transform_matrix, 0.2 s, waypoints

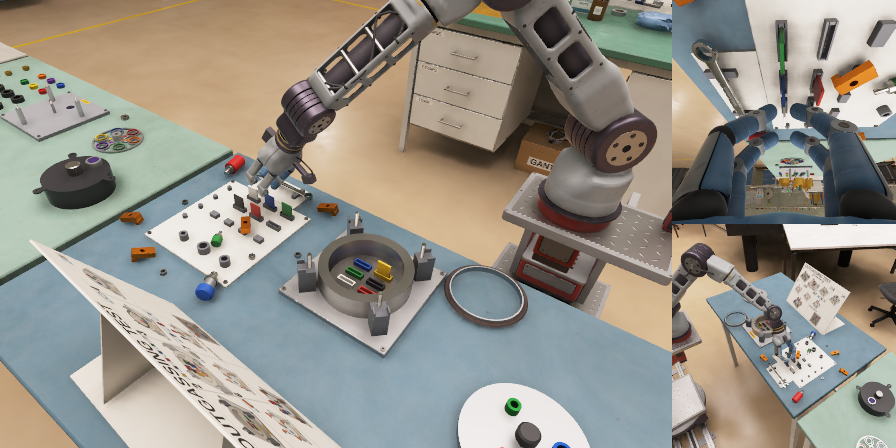R 693 -572 77, 0 -52 -86, 100 0 0, 13, tips 18 -15 147, 18 14 147, -18 15 147, -18 -15 147. Base. Camera 1280 47 665, -62 -45 -64, -60 80 2
matrix: -0.003 1.000 -0.002 0.693 0.857 0.001 -0.516 -0.572 -0.516 -0.003 -0.857 0.077; gripper: 0.013; thumb: 0.018 -0.015 0.147; index: 0.018 0.014 0.147; middle: -0.018 0.015 0.147; ring: -0.018 -0.015 0.147
base: 0.000 0.000 0.000

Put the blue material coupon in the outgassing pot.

matrix: -0.003 1.000 -0.002 0.693 0.857 0.002 -0.516 -0.570 -0.516 -0.003 -0.857 0.068; thumb: 0.018 -0.014 0.147; index: 0.018 0.015 0.147
